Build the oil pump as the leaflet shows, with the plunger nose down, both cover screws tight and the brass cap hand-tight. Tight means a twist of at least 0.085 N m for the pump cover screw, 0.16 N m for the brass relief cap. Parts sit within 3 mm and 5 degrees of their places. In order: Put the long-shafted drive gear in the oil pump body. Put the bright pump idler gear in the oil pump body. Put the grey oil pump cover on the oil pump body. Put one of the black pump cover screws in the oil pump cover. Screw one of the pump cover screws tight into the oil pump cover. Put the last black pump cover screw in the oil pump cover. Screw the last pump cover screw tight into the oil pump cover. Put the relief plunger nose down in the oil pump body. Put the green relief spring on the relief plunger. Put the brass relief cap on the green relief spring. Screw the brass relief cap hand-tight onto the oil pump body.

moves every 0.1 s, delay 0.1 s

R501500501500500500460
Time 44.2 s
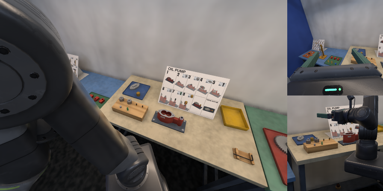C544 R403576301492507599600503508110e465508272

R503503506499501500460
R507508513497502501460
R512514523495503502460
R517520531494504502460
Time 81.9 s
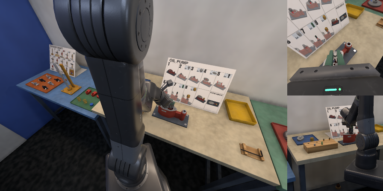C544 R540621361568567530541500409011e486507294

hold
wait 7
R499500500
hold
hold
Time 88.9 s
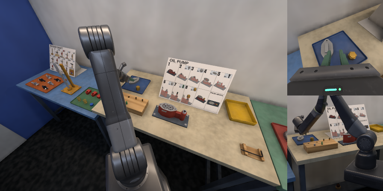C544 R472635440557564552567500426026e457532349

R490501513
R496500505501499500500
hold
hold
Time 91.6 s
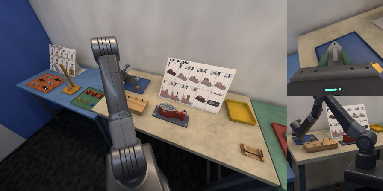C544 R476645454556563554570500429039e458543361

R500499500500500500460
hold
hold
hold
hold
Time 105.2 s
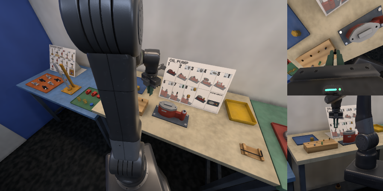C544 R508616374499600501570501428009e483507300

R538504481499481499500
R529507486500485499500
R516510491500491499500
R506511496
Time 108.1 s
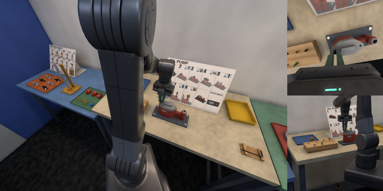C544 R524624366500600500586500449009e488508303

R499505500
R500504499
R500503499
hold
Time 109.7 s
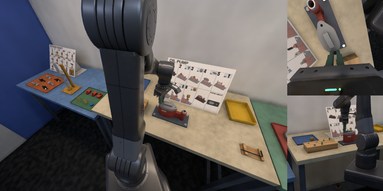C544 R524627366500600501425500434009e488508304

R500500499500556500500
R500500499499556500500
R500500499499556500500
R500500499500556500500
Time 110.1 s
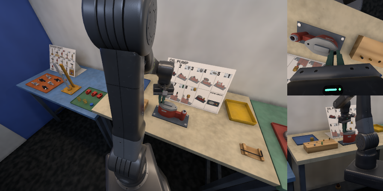C544 R524627366500600500401500511009e488508305

R500500499500556500500
R500500499500555500500
R500500499500555500500
R500500499500556500500
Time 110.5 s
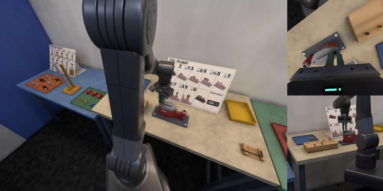C544 R524627366500600500441500580009e488508305

R500500499500556500500
R499500499500556500500
R499500499500556500500
R499500499500556500500
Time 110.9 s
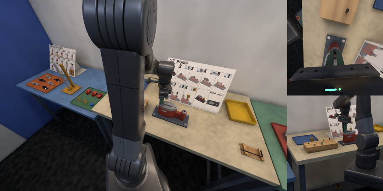C544 R524627366500600500530500595009e488508305

R500500499500556500500
R500500499500555500500
R500500499500555500500
R500500499500556500500
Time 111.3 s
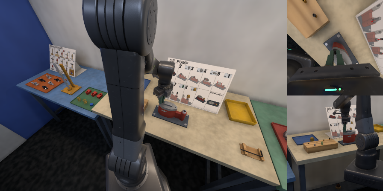C544 R524627366499600500590500543009e488508305

R500500499500552500500
R500500500500533500500
hold
hold
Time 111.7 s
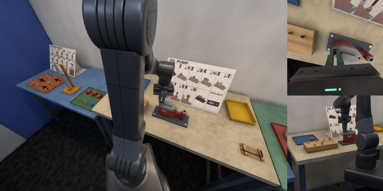C544 R524627366499600500600501494009e488508305

hold
R500500500500500500505
hold
hold
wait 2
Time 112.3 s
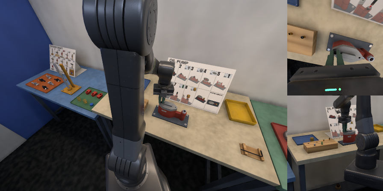C544 R524627366499600500600501494010e488508305

R499500499
R499500499500488499500
R499500499500466499500
R499499499500450500500
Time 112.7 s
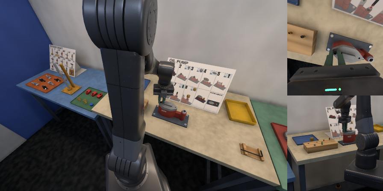C544 R524627366500600500600500500014e488508305

R500499500500445500500
R500500500500444500500
R499500499500444500500
R499500499500444500500
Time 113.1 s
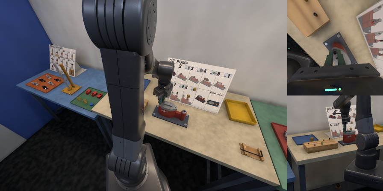C544 R524627366500600500563500578014e488508305

R500499500500444500500
R500500500500444500500
R500500499500444500500
R499500499499445500500
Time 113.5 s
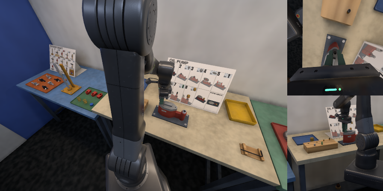C544 R524627366500600500495500600014e488508305

R499499500500445500500
R499499500500444500500
R500500499500444500500
R500500499500444500500
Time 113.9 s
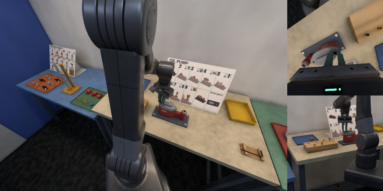C544 R524627366500600500417500556014e488508305

R500500499500444500500
R499499500500444500500
R499499500500444500500
R500500500500445500500
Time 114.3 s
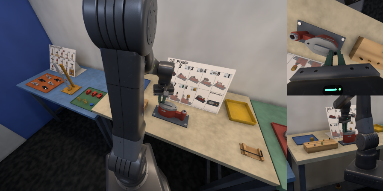C544 R524627366500600500401500486014e488509305

R500500499500445500500
R499500499500444500500
R499499499500444500500
R500499500501444500500
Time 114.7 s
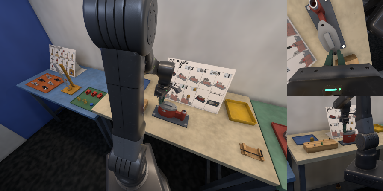C544 R524627366500600500443500418014e488509305

R500500500501444500500
R499500499500444500500
R499500499500444499500
R500499500500445500500
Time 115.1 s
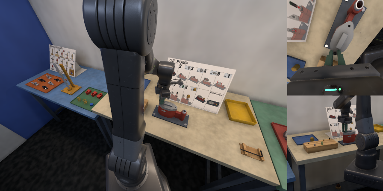C544 R524627366500600500523500403014e488509305

R500499500500445500500
R500500500500457500500
R499500499500478500500
hold
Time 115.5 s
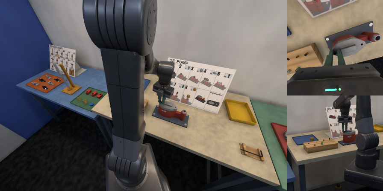C544 R524627366500600500583500445014e488509305

hold
hold
R499499500501501500486
hold
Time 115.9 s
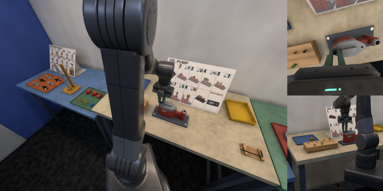C544 R524627366500600500586500449014e488509305

R500500499500500500500
hold
hold
hold
R500500499500512500500
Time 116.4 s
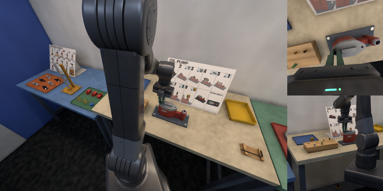C544 R524627366500600500586500449009e488508305

R500500499500534500500
R500500499500550500500
R500500499500556500500
R500500499500556500500
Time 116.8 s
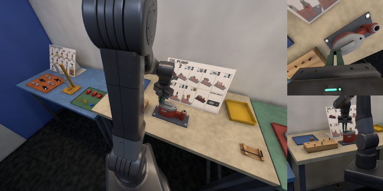C544 R524627366500600500557501418009e488508305

R500500499500556500500
R500500499500556500500
R500500499500556500500
R500500499500556500500
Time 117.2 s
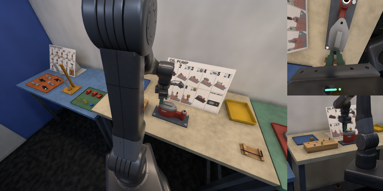C544 R524627366500600501468501405009e488508305

R500500499500556500500
R500500499500556500500
R500500499500555500500
R500500499500555500500
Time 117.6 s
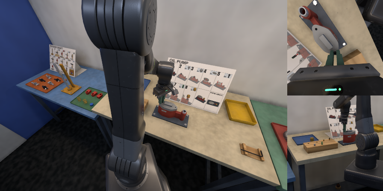C544 R524627366500600500408500460009e488508305

R500500499500556500500
R500500499500556500500
R500500499500556500500
R500500499500556500500
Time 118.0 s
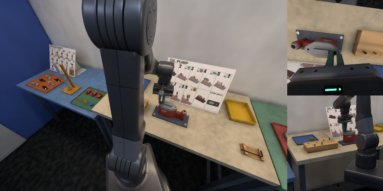C544 R524627366500600500409500540009e488508305

R500500499500556500500
R500500499500556500500
R500500499500556500500
R500500499500556500500
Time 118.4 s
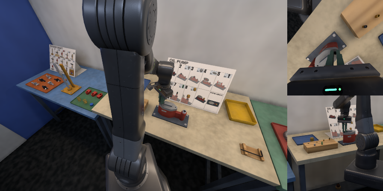C544 R524627366500600500459500591009e488509305

R500500499500556500500
R500500499500555500500
R500500499500555500500
R500500499500556500500
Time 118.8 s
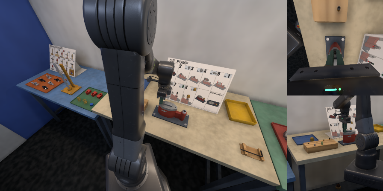C544 R524627366500600499549501587008e488509305

R500500499500556500500
R500500499500556500500
R500500499500556499500
R500500499500543499500
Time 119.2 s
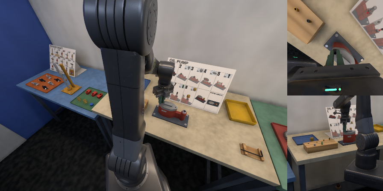C544 R524627366499600500595501533008e489509305

R500500499500521500500
hold
hold
R500500499500500500515
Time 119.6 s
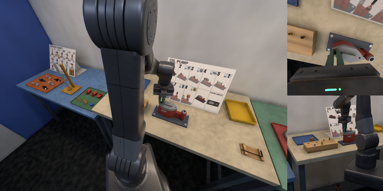C544 R524627366499600500600501493008e488509305

R500500499500500500505
hold
hold
hold
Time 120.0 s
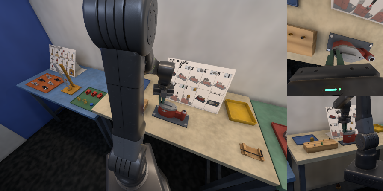C544 R524627366499600500600501493008e488509305

hold
R499500500500496500500
R499500500500476500500
R499499500500456500500
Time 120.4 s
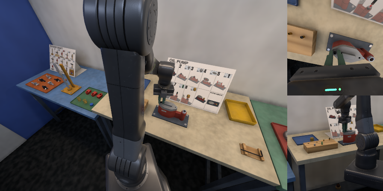C544 R524627366499600500600501500013e488509305

R500499500500446500500
R500500499500444500500
R500500499500444500500
R499499500501444500500
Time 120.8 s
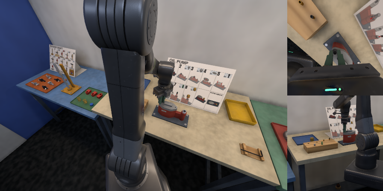C544 R524627366500600499577501563013e488509305

R499499500501445500500
R499500499500445500500
R500500499500444500500
R500500500500444500500
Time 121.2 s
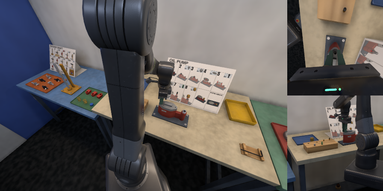C544 R524627366500600500506500600013e488509305

R500500500500444500500
R499500500500444500500
R499499499500444500500
R499499499500444500500
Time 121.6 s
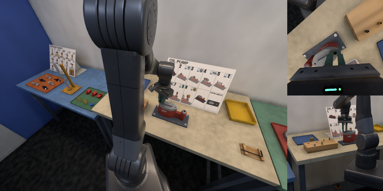C544 R524627366500600500423500564013e488509305

R500500499500445500500
R500500500500445499500
R500499500500444499500
R499499499500444500500
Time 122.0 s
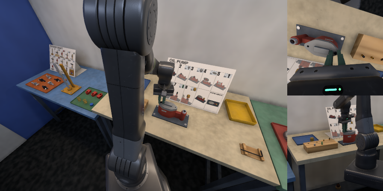C544 R524627366500600500400500497013e488509305

R499500499500444500500
R499500500500444500500
R500500500500444500500
R500500500500445500500
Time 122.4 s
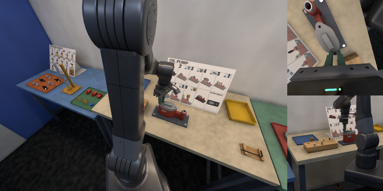C544 R524627366500600500435500424013e488509305

R500499499500445500500
R499499499500444500500
R499500499500444500500
R499500500500444500500
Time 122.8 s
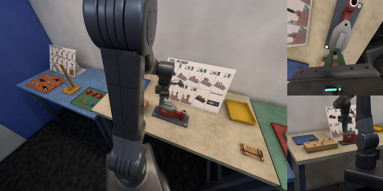C544 R524627366500600500512500401013e488509305

R500500500500444500500
R500499499500448500500
R499499499500468500500
R499500499501488500500
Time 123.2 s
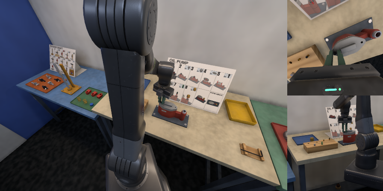C544 R524627366500600500581500441013e488509305

R500500500
hold
R499499500500501500486
hold
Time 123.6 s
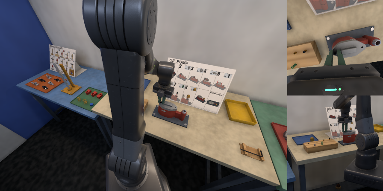C544 R524627366500600500586500450013e488509305

R499500499500500500500
R500500499
hold
hold
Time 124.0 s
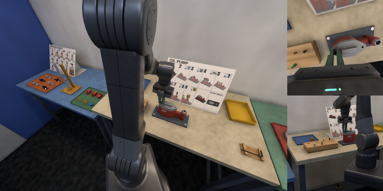C544 R524627366500600500586500449009e488508305

R500500500500504500500
R500500500500523500500
R500500500500544500500
R500500500500554500500
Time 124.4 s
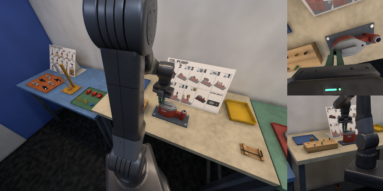C544 R524627366500600500578500438008e488509305

R500500500500555500500
R500500499500555500500
R500500499500556500500
R500500499500556500500
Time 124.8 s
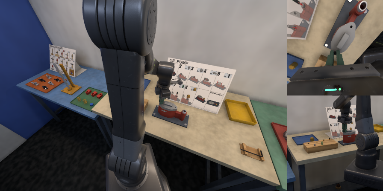C544 R524627366500600500509500400008e488509305

R500500499500556500500
R500500499500556500500
R500500499500556500500
R500500499500555500500
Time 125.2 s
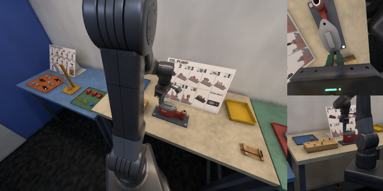C544 R524627366500600501432500427008e488508305

R500500499499555500500
R500500499499556500500
R500500499500556500500
R500500499500556500500
